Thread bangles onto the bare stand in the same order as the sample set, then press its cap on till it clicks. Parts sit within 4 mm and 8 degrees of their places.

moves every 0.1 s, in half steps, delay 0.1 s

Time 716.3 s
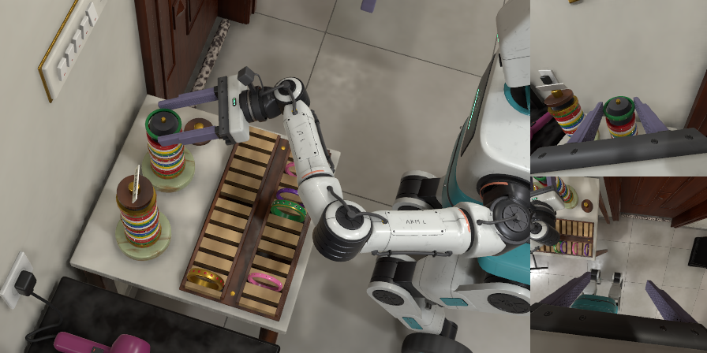C563 R571786500500600500533500594128e633752526 L468836446406534495495500600070e550803377

L502514501500502500517
L500506500
hold
hold
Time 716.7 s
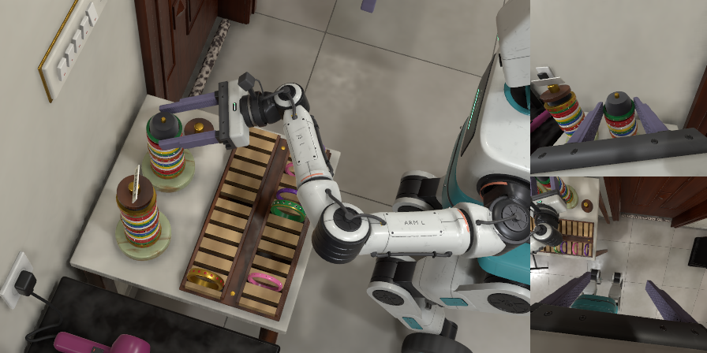C563 R571786500500600500533500594128e633752526 L468838446406534496495500600085e550804377

hold
hold
L513484500508498495504
L529470498517498489500
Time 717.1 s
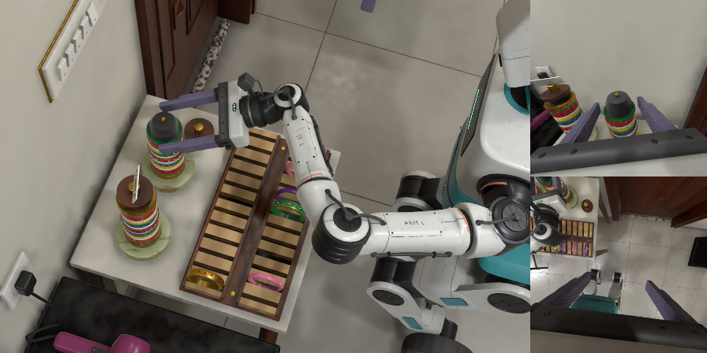C563 R571786500500600500533500594128e633752526 L469837446407536496495497600091e551804376

L536464488526496482500e512474466
L539468474532492475500
L541476457537488469500
L539488440538484465500
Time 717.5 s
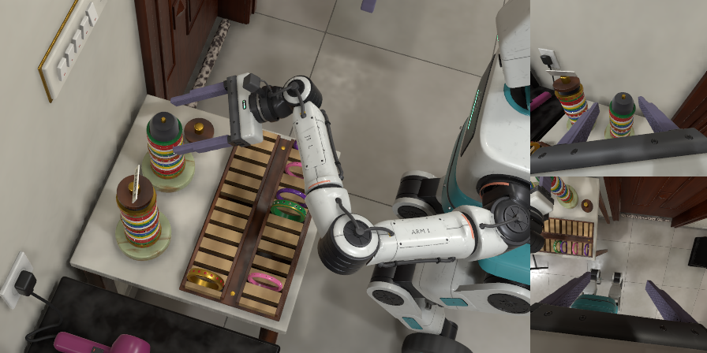C563 R571786500500600500533500594128e633752526 L477830441414552501487476596091e554799367

L534502423538480460500
L531516413537476456500
L527528408536474453500
L524538403532474452500
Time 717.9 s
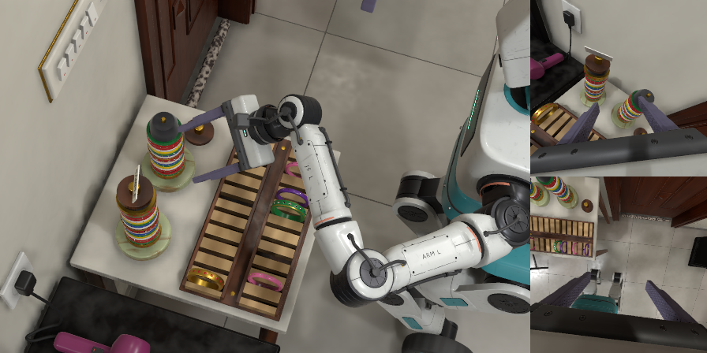C563 R571786500500600500533500594128e633752526 L484833423434575507461458582091e559802352

L521544401528474453500
L520550403526472452500e523512459
L518554409525470449500
L514552414524472451500
